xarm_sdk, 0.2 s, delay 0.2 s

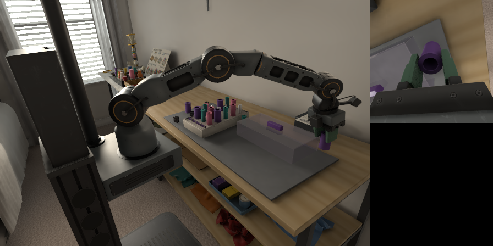R 580 -407 110, 22 -8 -97, -31 -95 0, 35. Base. Camera -175 -673 510, 50 75 -43, 81 -59 -8
arm.set_servo_cartesian([580.0, -407.0, 109.5, 179.8, -13.7, -18.2])
arm.set_gripper_position(313)
base.move(0.0, 0.0, 0.0)

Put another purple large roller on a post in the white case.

arm.set_servo_cartesian([589.8, -331.2, 162.0, 179.8, -13.7, -14.5])
arm.set_gripper_position(261)
